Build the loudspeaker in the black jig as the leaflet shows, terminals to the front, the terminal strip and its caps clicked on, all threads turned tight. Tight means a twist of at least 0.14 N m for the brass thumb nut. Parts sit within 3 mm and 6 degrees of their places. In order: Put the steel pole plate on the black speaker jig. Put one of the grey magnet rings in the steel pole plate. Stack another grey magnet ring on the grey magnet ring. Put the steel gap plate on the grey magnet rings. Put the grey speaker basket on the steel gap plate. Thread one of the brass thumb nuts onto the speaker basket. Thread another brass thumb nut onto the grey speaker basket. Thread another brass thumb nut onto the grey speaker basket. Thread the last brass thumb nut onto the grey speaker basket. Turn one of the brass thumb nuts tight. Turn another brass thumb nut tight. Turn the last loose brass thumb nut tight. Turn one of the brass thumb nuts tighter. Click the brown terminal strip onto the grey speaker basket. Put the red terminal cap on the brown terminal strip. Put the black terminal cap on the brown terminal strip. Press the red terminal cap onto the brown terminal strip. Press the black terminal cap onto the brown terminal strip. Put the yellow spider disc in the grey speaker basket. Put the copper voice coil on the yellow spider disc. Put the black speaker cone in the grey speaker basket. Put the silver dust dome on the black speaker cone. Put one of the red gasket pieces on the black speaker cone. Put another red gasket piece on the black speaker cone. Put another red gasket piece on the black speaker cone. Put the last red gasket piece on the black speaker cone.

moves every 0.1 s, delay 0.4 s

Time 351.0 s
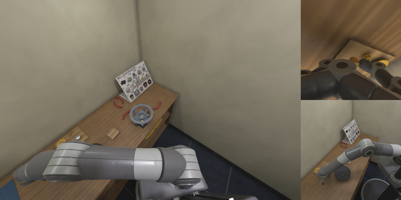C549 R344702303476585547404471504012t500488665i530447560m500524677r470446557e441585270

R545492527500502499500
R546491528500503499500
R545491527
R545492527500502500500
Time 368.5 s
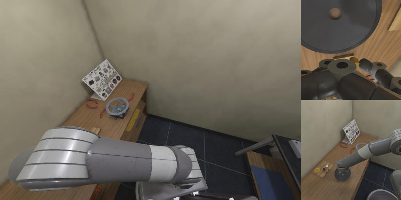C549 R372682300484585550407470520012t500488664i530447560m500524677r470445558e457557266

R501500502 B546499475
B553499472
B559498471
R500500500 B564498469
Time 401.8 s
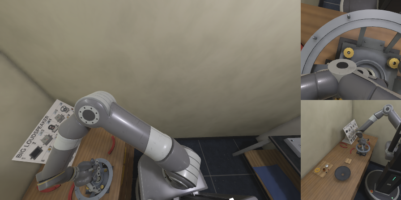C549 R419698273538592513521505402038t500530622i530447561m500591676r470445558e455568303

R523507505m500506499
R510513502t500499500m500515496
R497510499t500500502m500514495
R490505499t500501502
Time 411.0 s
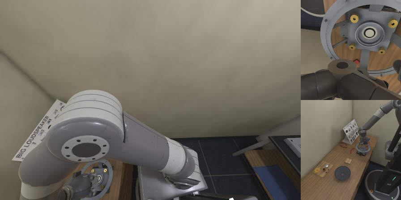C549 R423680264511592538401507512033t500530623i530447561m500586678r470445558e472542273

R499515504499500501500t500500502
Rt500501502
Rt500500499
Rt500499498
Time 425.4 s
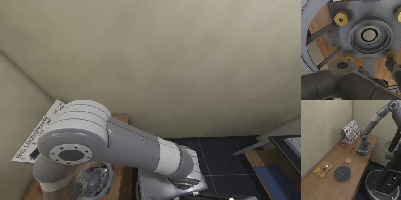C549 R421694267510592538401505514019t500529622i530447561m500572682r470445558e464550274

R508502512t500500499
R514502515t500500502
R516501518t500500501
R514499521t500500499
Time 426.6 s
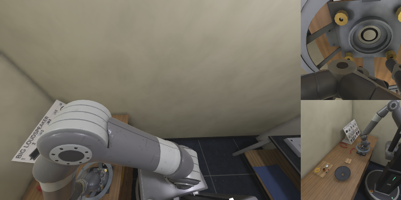C549 R421694267510592538401505514018t500530623i530447561m500572682r470445558e464550274

R500501500t500501502
R500506500t500500499
R500511500t500500498
R500510503t500499500
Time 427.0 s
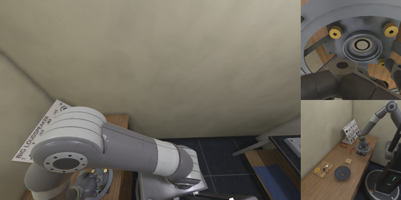C549 R421694266511592538401506514019t500529622i530447561m500572682r470445558e462551273

R502504508t500500502
R509502512t500500502
R515502514t500500499
R516501517
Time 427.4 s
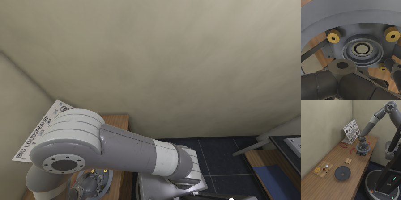C549 R421698267511592538401506514018t500530622i530447561m500571682r470445558e461553273

R515498520t500500499
R509491517t500501502
R503486507t500501502
R493491487t500500499
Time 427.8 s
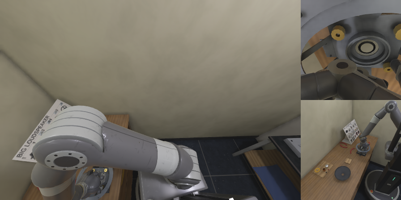C549 R424698270508592537401505510034t500530622i530447561m500587678r470445558e463551275

R483498473t500499498
R486507478t500499500
R495512491t500500502
R501510503t500501501m500499500
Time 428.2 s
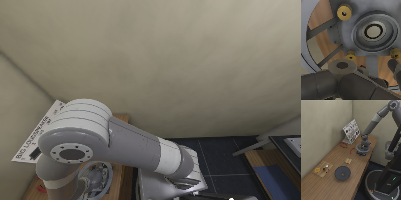C549 R423694270510592538401505514019t500530623i530447561m500572682r470445558e465549275

R504504510t500500499
R509502512
R514502514t500499500
R516501517t500500502
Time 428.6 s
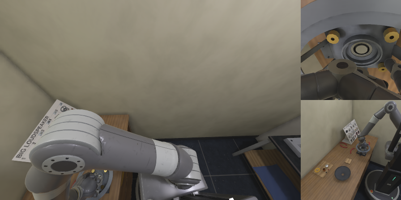C549 R421698266511592538401506514018t500530624i530447561m500572682r470445558e460553272

R515499520t500501501
R509492518t500500499
R503486509
R493490489t500500499
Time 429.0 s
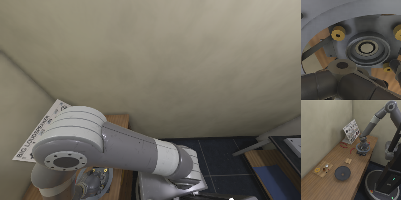C549 R424698270508592537401505510033t500529623i530447561m500586678r470445558e463551274

R483498474t500501502
R487507477t500501501
R496512491t500500499
R501509504e494507504
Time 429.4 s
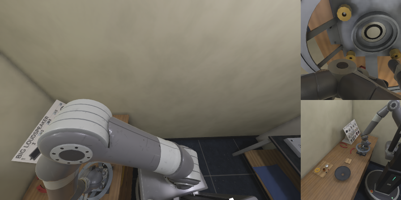C549 R424694272510592538401505513020t500529622i530447561m500573682r470445558e464549275

R503505510t500499500
R508502512t500500502
R514502514t500500502
R516501518t500500499
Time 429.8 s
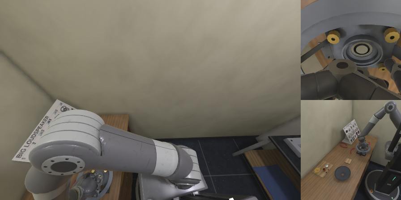C549 R421698267511592538401506514017t500530622i530447561m500571682r470445558e460553273

R515499521
R509492520t500500499
R503486512t500500502
R494491490t500500502
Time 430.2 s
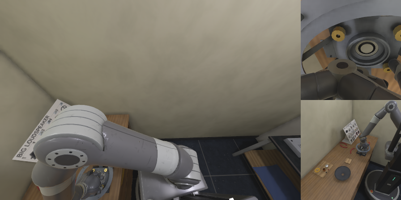C549 R425698270508593537401505509034t500530623i530447561m500587678r470445558e463551275

R483498473t500500499
R486507477
R495512491t500500499
R501509504t500500502
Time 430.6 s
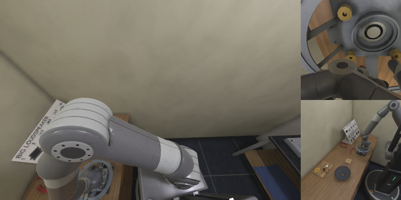C549 R424694271509592537401505513020t500530624i530447561m500573682r470445558e464549275

R504504510t500500502
R509502512t500500499
R514502514
R516501518t500500499
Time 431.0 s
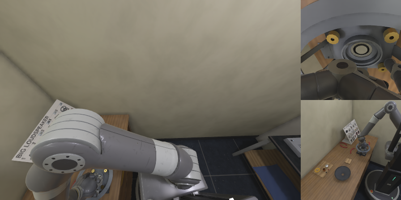C549 R421698267511592538401505514018t500530623i530447561m500572682r470445558e460553273

R514499521t500500502
R509492520t500500502
R503486513t500500499
R494491491t500500498
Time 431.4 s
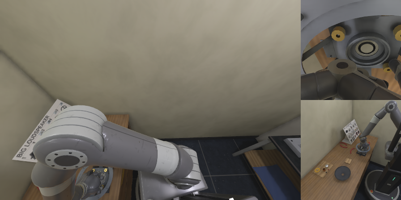C549 R424698270508592537401505510030t500530622i530447561m500584679r470445558e463551275

R483498473t500500499
R486507477t500500502
R496512492t500500502
R501509504t500500499
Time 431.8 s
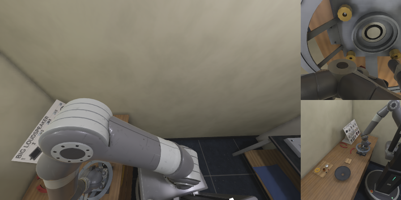C549 R423694270510592537401505513019t500530622i530447561m500572682r470445558e464549275

R503504509t500499498
R509502511t500500499
R515502514t500500502
R516501518t500501502
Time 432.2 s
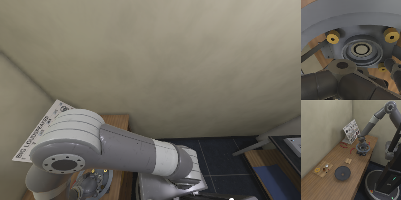C549 R421698266511592538401506514018t500530623i530447561m500571682r470445558e460553273

R514499521t500500499
R509492520t500500498
R503486513t500499500
R494491492t500500502
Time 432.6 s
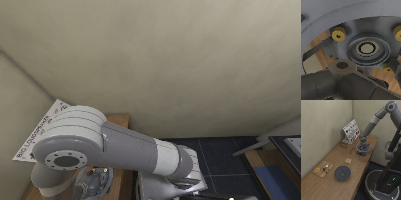C549 R425698270508593537401505509033t500530624i530447561m500586678r470445558e463551275

R483498474t500500502
R486501478t500500499
R496500492
Rt500500499m500499500
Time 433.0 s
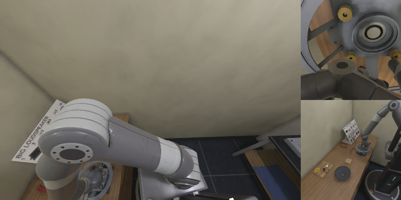C549 R424694271509592537401505513020t500529622i530447561m500573682r470445558e464549275

Rt500501502
R499500500t500501502
Rt500500499
R499502502t500499498
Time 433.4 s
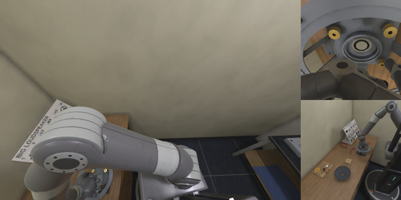C549 R421694266511592538401506514018t500529622i530447561m500571682r470445558e462551272

R495507504t500499500
R493510504t500500502
R496509503t500501501
R503505502t500500499
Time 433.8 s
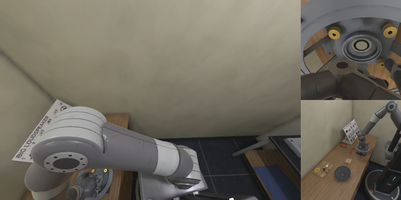C549 R420694266511592538401505514017t500530622i530447561m500571682r470445558e462551273

R514503504
R519502506t500499500
R520503508t500500502
R518503510t500501501
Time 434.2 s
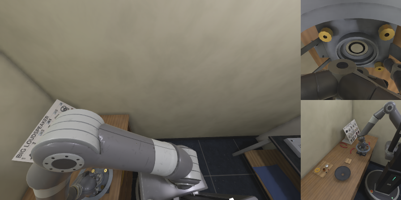C549 R419698268511592538401506514017t500530623i530447561m500571682r470445558e460554273

R515503512t500500498
R512502513t500500498
R510501512t500500499
R509501510t500500502
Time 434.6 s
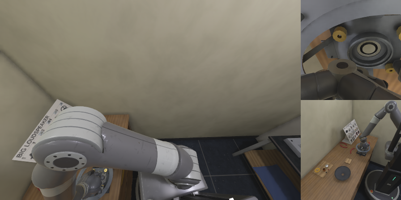C549 R425699270508592537401505511038t500530624i530447561m500591676r470445558e463551274

Rt500500502
Rt500500499
R508501510t500499498
R508501513t500500499
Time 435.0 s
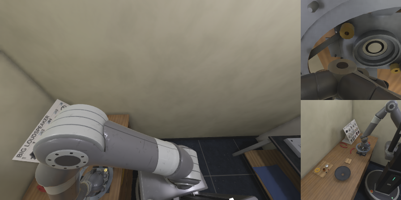C549 R426699271508592537400505509042t500530622i530447561m500595674r470445558e463551274

R506499515t500500502
R501496514t500501502
R499491508t500500499
R499485500t500499498
R498485489t500499500
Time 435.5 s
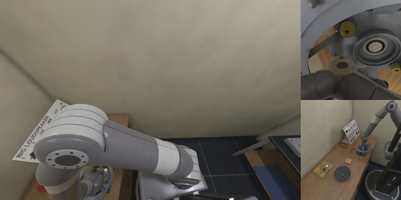C549 R426699272508592538400505508044t500529622i530447561m500597673r470445558e464550275

R493492478t500500502
R491498477t500501502
R495500488t500500499
hold
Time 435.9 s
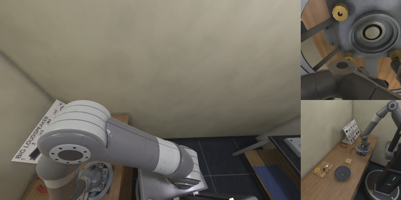C549 R425695274510592538401505514021t500530622i530447561m500575681r470445558e465549275

Rt500500499
Rt500501502
R497503501t500501501
R490509502t500500499
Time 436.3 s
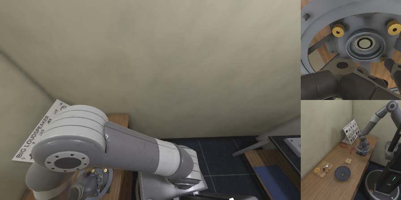C549 R422693267511592538401506514017t500530623i530447561m500571682r470445558e464550273

R487512502
R492509501t500499500
R503505502t500500502
R515503504t500500502
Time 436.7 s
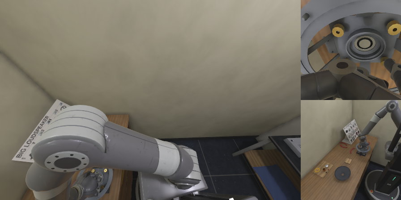C549 R420695267511592538401506514017t500530623i530447561m500571682r470445558e461552273

R519503506t500500499e505494505
R520503508e505495506
R518503510t500500499
R515503512t500500502
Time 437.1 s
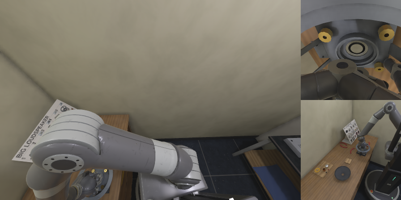C549 R420698268511592538401506514019t500530623i530447561m500572682r470445558e460553273

R512502512t500501502
Rt500500499
R508501510
Rt500500499
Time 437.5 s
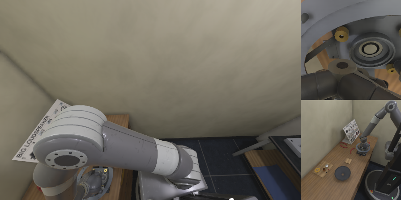C549 R425699269508592537401504510038t500529622i530447561m500590676r470445558e463551275

R507501510t500500502
R507501512t500500502
R507501515t500500499
R506499517
